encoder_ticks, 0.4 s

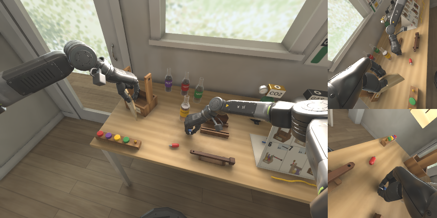R joints 76 41 -110 72 -49 41 103, 488 -189 22, 0 0 -100, 13 99 0, 0, tips 15 38 124, 16 57 125, 7 45 63, -10 41 57, -22 41 51. L joints 89 41 -81 96 96 -62 -10, 491 85 290, 0 0 -100, -43 90 0, 1, tips 15 -38 124, 24 -53 126, 7 -54 125, -10 -43 56, -22 -41 51. Torso joints 382. Base. Head -5 46. Camera 74 -8 655, 69 -6 -72, -9 -100 0
2913,2512,796,2870,1496,2516,3216,0,15,38,124,16,57,125,7,45,63,-10,41,57,-22,41,51,3059,2511,1131,3144,3141,1341,1931,1,15,-38,124,24,-53,126,7,-54,125,-10,-43,56,-22,-41,51,382,0,0,2048,1990,2571

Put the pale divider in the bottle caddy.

2923,2453,778,2873,1478,2478,3278,0,15,45,121,17,49,123,7,45,63,-10,43,56,-22,42,51,3059,2511,1131,3145,3141,1341,1931,0,15,-47,121,23,-48,123,6,-49,123,-10,-42,56,-21,-41,51,382,0,0,2048,1990,2570
